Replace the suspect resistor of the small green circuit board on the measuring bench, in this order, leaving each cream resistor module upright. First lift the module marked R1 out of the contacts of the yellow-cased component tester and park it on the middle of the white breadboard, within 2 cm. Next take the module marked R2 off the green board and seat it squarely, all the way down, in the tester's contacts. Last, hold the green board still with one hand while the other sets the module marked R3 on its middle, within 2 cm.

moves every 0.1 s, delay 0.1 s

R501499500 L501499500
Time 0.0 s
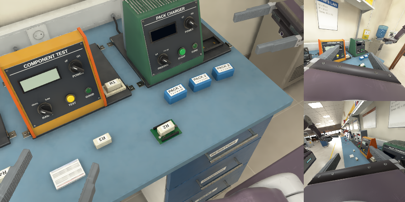C551 R561624399404507472472496596110e626564386 L465621312519507598598504481110e488565257

R501501500 L501501500
R501506500e500507500 L501506500e500507500
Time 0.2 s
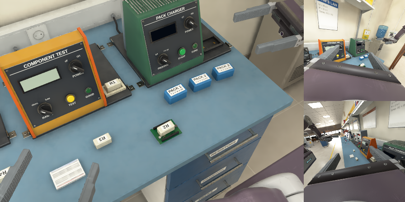C551 R561624399404507472472496596110e626564387 L465621312519507598598504481110e487565257

R501513499e500513500 L501512500e500513500
R501519499e500519500 L501518500e500519500
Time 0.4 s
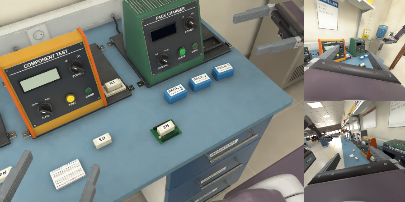C551 R561627399404507472472496596110e626567387 L465624312519507598598504481110e487568258

R501523500e500523501 L501523499e499523499
R501526500e500526502 L501526499e498526499
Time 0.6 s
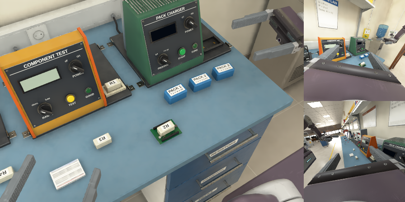C551 R561632399404507472472496596110e626572387 L465629312519507598598504481110e487573257

R501524500e500524501 L501523500e499523500
R501521500e500522500 L501520500e500521500
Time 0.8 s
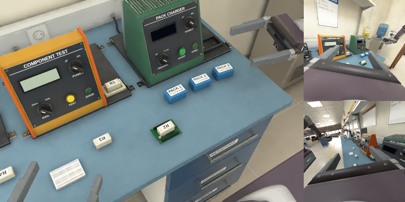C551 R561636399404507472472497596110e626575387 L465633312519507598598504481110e487575257

R501520500e500521500 L501520500e500520500
R501520500e500521500 L501520500e500521500
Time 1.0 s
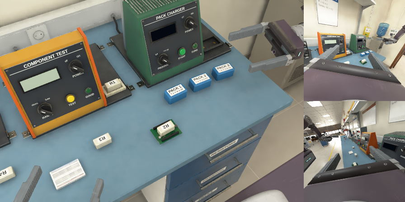C551 R561642399404507472472496596110e626582387 L465639312519507598598504481110e487582257

R501521500e500521500 L501520500e500521500
R501520499e500521500 L501520500e500521500
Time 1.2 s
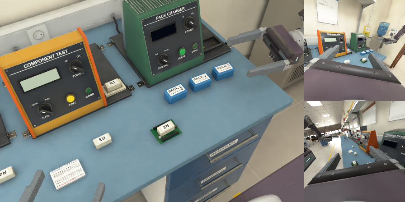C551 R561645399404507472472496596110e626584387 L465642312519507598598504481110e487584257

R501520499e500520500 L501520499e500521500
R501519500e500520500 L501519499e500520500
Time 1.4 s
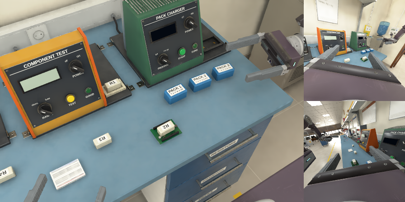C551 R561651399404507472472496596110e626591387 L465648312519507598598504481110e487591257

R501520500e500520500 L501519500e500520500
R501519500e500520500 L501519500e500520500
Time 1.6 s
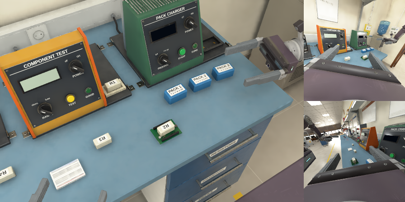C551 R561655399404507472472496596110e626595387 L465652312519507598598504481110e487595257

R501519500e500519499 L501519500e501520500
R501518500e500519499 L501518500e501519500
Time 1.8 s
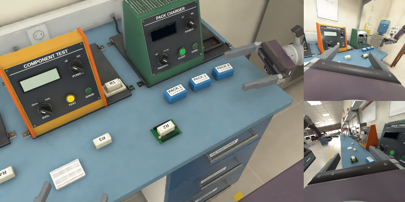C551 R561658399404507472472496596110e626597387 L465655312519507598598504481110e487598257

R501515499e500517498 L501515500e502517501
R501509499e500511497 L501509500e502512501
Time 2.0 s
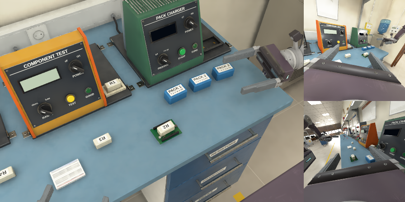C551 R561663399404507472472496596110e626603387 L465660312519507598598504481110e487603257

hold
R501500500
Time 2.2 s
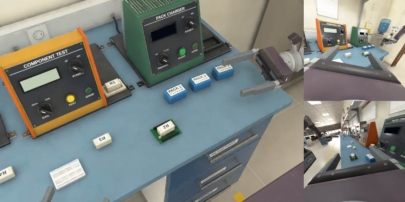C551 R561664399404507472472496596110e626604386 L465661312519507598598504481110e488605258

hold
hold
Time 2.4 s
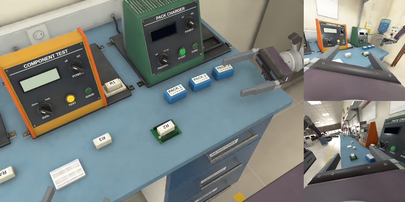C551 R561664399404507472472496596110e626604386 L465661312519507598598504481110e488605258

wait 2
R501499500 L501499499
Re500501498 Le502501500
Re500502496 Le504503501
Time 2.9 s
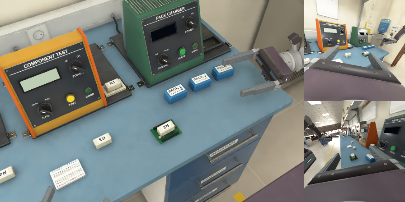C551 R561664399404507472472496596110e626604386 L465661312519507598598504481110e488605258

Re500504494 Le505504502
Re500504493 L501498500e506504502
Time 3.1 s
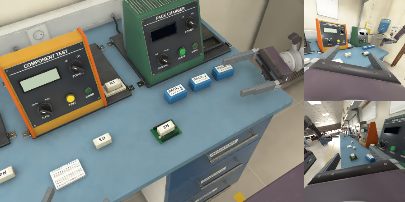C551 R561664399404507472472497596110e626605385 L465661312519507598598504481110e489606258

Re500505492 Le507505503
Re500506491 Le507507503
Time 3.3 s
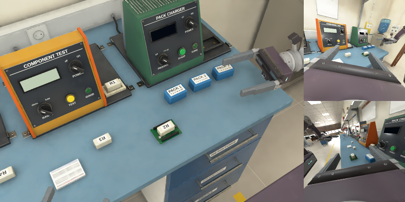C551 R561664399404508472472497596110e626606383 L465661312519507598598504481110e490607258

Re500507490 Le508508503
Re500508490 Le509509503
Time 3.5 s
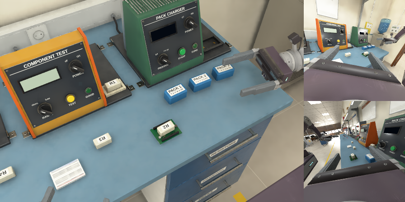C551 R561664399404508472472496596110e626606382 L465661312519507598598504481110e491607259

Re500509489 Le509510503
Re500509489 Le509510503
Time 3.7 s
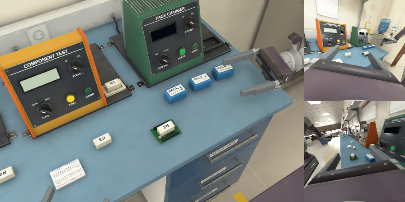C551 R561664399404508472472496596110e626609379 L465661312519507598598504481110e494610260

Re500509489 Le509510503
Re500510489 Le509511503
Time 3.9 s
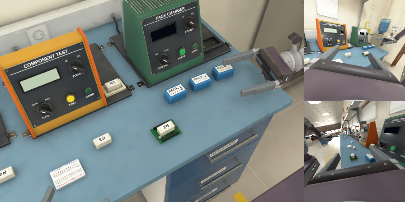C551 R561664399404508472472497596110e626610377 L465661312519507598598504481110e495611260

Re500511489 Le509512503
Re500512489 Le509513503
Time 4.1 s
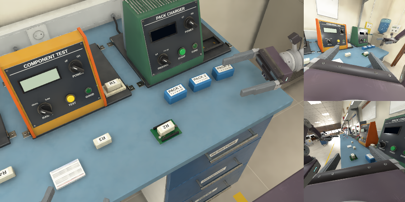C551 R561664399404508472472497596110e626613374 L465661312519507598598504481110e498615261

Re500512490 Le508513503
Re500511491 Le507512503
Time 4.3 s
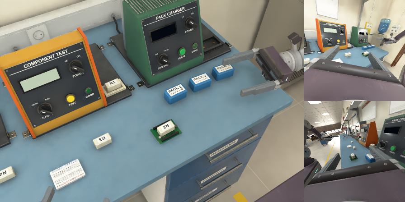C551 R561664399404508472472497596110e626616371 L465661312519507598598504481110e500617262

Re500510493 L501500500e506510502
Re500508494 Le504509502
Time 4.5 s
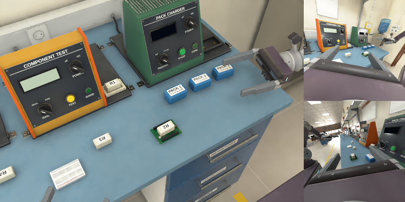C551 R561664399404508472472497596110e626618370 L465661312519507598598504481110e502619263

Re500507496 Le503507501
hold
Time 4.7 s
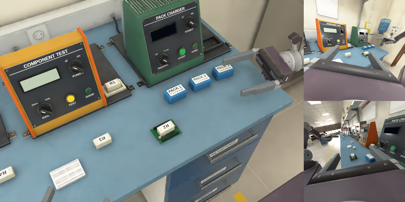C551 R561664399404508472472496596110e626619369 L465661312519507598598504481110e502621263

Re500503499 L501500500e501503500
hold
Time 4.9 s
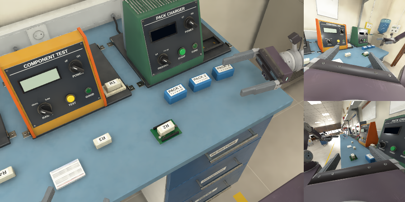C551 R561664399404507472472496596110e626619368 L465661312519507598598504481110e503621263

hold
hold
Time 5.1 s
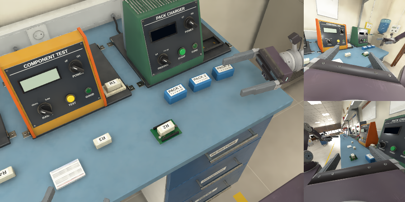C551 R561664399404507472472496596110e626620368 L465661312519507598598504481110e503622263

hold
L503504517497496499495
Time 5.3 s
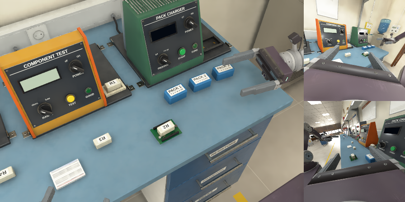C551 R561664399404507472472496596110e626620368 L465661312519507598598504481110e503622263

L506508534494493499490
L508510545492490499500
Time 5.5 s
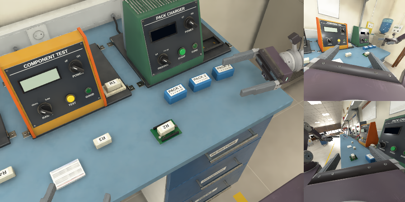C551 R561664399404507472472496596110e626620368 L466662316516509598599503484105e504620264

L508511550492489498494
L509512551491488498500
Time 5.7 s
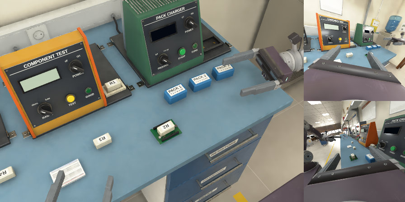C551 R561664399404507472472496596110e626620368 L468665329507516599600501493094e512614272

L509512551490488498494
L509512551490488498500
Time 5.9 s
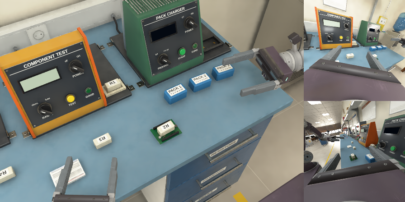C551 R561664399404507472472496596110e626620368 L470668340499523597600499502088e519611277

L509512550490488498494
L509512549490488498500
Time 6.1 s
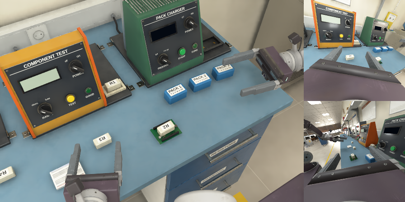C551 R561664399404507472472496596110e626620368 L471671351491530595599498510082e525609281

L509512549490488497494
L509512549490488497500
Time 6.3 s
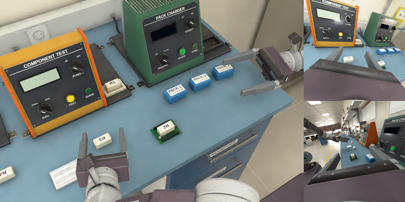C551 R561664399404507472472496596110e626620368 L473673362484537592598497518076e530608283

R500500499 L509511549490489497495
L509511549490489497500
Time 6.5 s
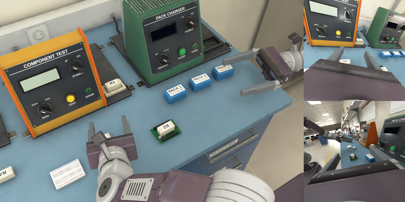C551 R561664399404507472472496596110e626620368 L475676373478544587596497526071e533607286

L509511549490489497494
L510511549490488497500
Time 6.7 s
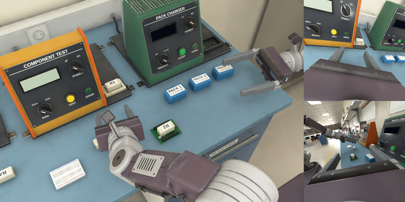C551 R561664399404507472472497596110e626620368 L477679383472551581594497534065e533608291

L510511548491488498496
L509509543493489499500
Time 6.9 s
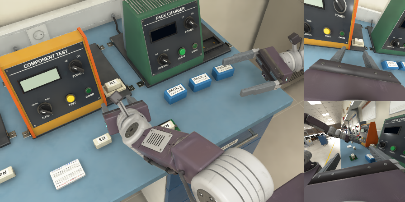C551 R561664399404507472472497596110e626620368 L479682394466557575591498542061e532610297

L507506534495491500500
L504502519498495500500
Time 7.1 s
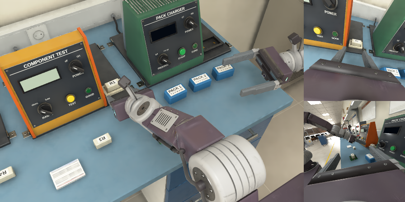C551 R561664399404507472472497596110e626620368 L480684402461560570587500549061e532612304

hold
hold
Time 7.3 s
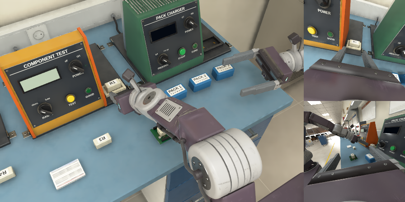C551 R561664399404507472472497596110e626620368 L481684403460561569587500550061e532612305

L500498499
hold
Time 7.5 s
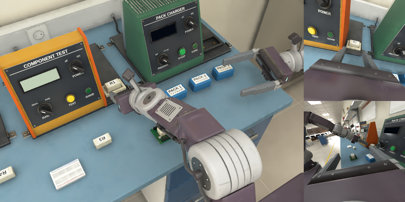C551 R561664399404507472472496596110e626620368 L481684403460561569587500550061e532612305

L500499500500500500500
hold
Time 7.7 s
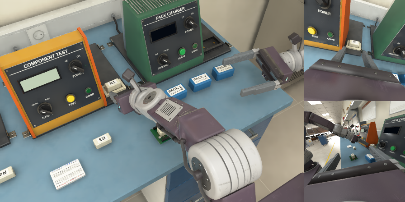C551 R561664399404507472472497596110e626620368 L481684403460561569587500550061e532612305

hold
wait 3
L500498498
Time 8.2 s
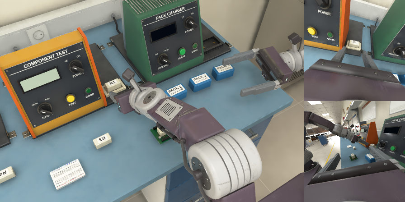C551 R561664399404507472472497596110e626620368 L481683403460561569587500550061e532612305

hold
hold
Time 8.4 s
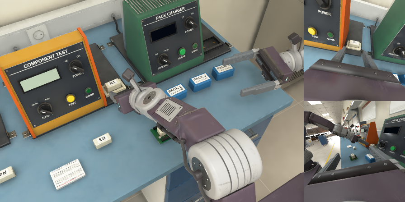C551 R561664399404507472472497596110e626620368 L481683403460560569587500550061e532612305

hold
L494504509
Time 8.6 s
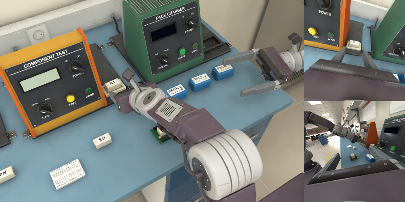C551 R561664399404507472472497596110e626620368 L481683403460560569587500550061e532612305

L488509519501500501500
L484512525501499501500
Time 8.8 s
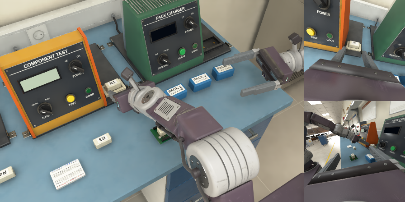C551 R561664399404507472472496596110e626620368 L478685407460560569587500550061e530615309

L483510526502499501500
L486508522
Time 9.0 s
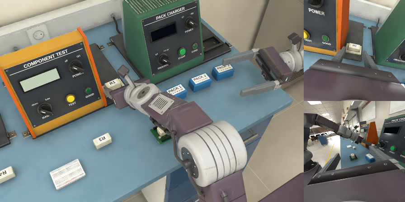C551 R561664399404507472472497596110e626620368 L475688413459560569586500550061e527618314

L488507517502500501500
L490506514502500501500
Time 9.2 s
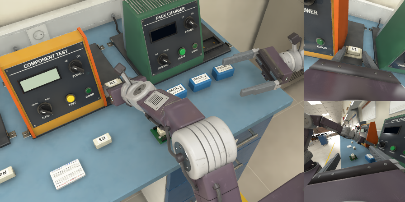C551 R561664399404507472472497596110e626619368 L473690417459559570586500550061e525621318

L492505511502500501500
L496502506
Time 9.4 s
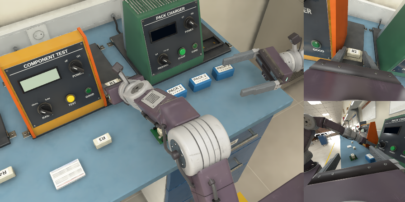C551 R561664399404507472472497596110e626619368 L471692419459559570586500550061e525622319

hold
L500498500
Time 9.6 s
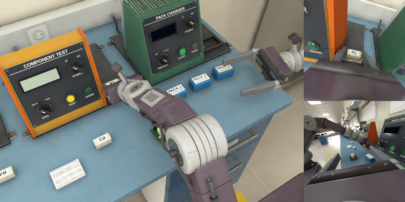C551 R561664399404507472472497596110e626619368 L471692420459558570586500550061e524624321

hold
hold
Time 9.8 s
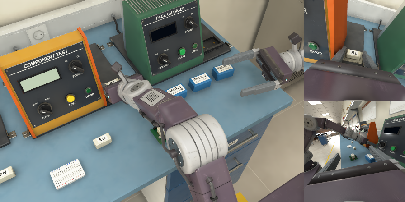C551 R561664399404507472472497596110e626619368 L471692420459558570586500550061e524624321

hold
L500499499500500500460
L500499499500500500460
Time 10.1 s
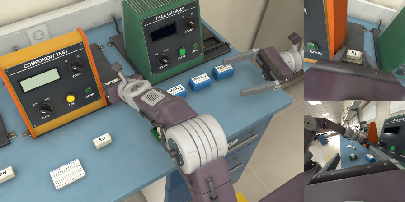C551 R561664399404507472472497596110e626620368 L471692420459558570586500550061e524624321

L500499499500500500460
L500499499500500500460
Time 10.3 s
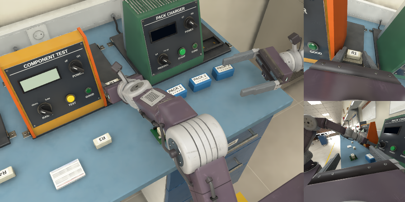C551 R561664399404507472472497596110e626620368 L470692420459558570586500550049e524624321

L500499499500500500490
L500499499500500500490
